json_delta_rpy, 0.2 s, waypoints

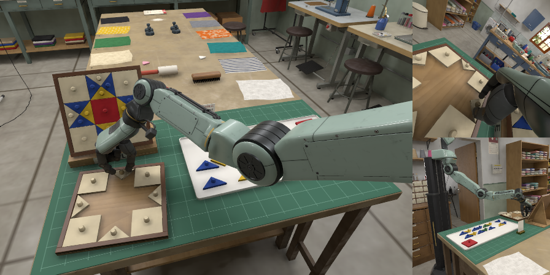R 798 131 36, 0 0 -100, 56 83 0, 13, tips 19 34 148, 20 80 150, 8 52 85, -14 48 77. Base. Camera 245 339 583, 53 -57 -63, -73 -69 0

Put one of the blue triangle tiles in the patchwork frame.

{"arm": {"position": {"x": -4.0, "y": -4.5, "z": 19.9}, "rotation": {"roll": 0.0, "pitch": 0.0, "yaw": -0.1}, "thumb": {"thumb_x": 0.2, "thumb_y": -0.2, "thumb_z": -0.1}, "index": {"index_x": 0.2, "index_y": -1.7, "index_z": 0.3}, "middle": {"middle_x": -1.0, "middle_y": 0.0, "middle_z": 3.0}, "ring": {"ring_x": 0.0, "ring_y": 0.3, "ring_z": 1.6}}}
